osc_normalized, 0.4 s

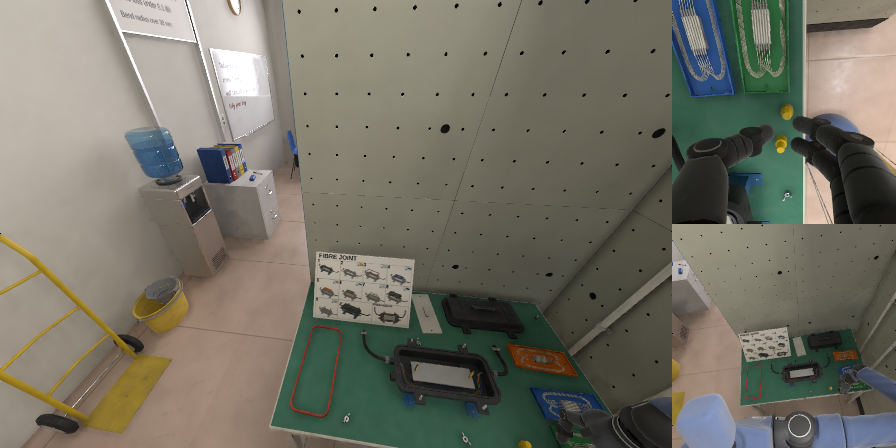R 373 -580 92, 4 8 -100, -99 10 -4, 22, tips 0 -24 175, 15 20 176, -15 20 176. Base. Camera 140 2 926, 81 12 -57, 14 -99 -1

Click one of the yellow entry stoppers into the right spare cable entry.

[-0.061, -0.113, -0.178, 0.423, -0.234, -0.013, 0.60, 0.000, 0.000, 0.000, 0.000, 0.000, 0.000, 0.000, 0.000, 0.000, 0.000, 0.000, 0.000]
